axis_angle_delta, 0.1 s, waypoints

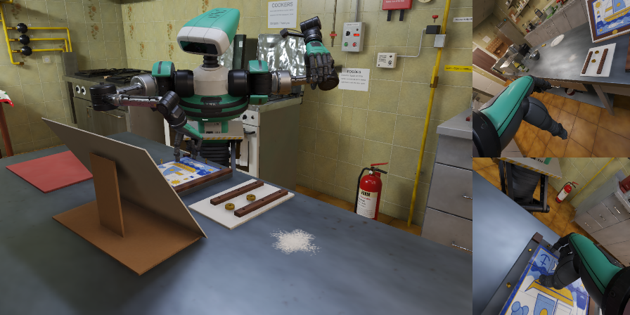R 426 -81 44, 10 -12 -99, -68 71 -16, 38, tips 16 10 124, 15 82 126, 6 44 67, -10 41 58, -22 40 53. L 379 366 307, 16 0 -99, -99 0 -16, 96, tips 15 12 123, 21 -106 124, 4 -106 125, -13 -107 122, -28 -104 102. Base. Camera 1627 68 468, -94 2 -34, 3 100 -1

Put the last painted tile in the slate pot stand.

right position: -0.1 0.1 0.2; gripper: 3.7; thumb: 0.0 0.1 0.0; index: 0.0 0.0 0.0; middle: 0.0 -0.1 0.4; ring: 0.0 0.0 0.2; little: 0.1 -0.1 0.4
left position: 0.0 0.1 0.1; rotation: -0.18 0.93 0.31 0.8
base: 0.0 0.0 0.0
